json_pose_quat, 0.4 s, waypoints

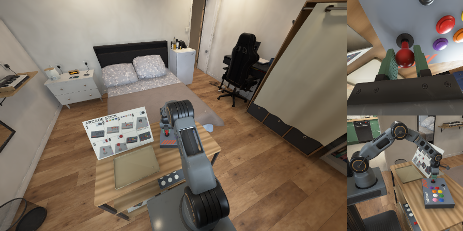R 588 -58 110, -1 0 -100, -41 -91 0, 33. Base. Camera 17 133 817, 68 -30 -67, -40 -92 0
{"arm": {"position": [0.588, -0.058, 0.110], "rotation": [0.001, -0.978, 0.210, 0.004], "gripper": 0.033}, "base": [0.000, 0.000, 0.000]}

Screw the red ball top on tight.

{"arm": {"position": [0.587, -0.059, 0.111], "rotation": [-0.002, -0.782, 0.623, 0.004], "gripper": 0.000}}
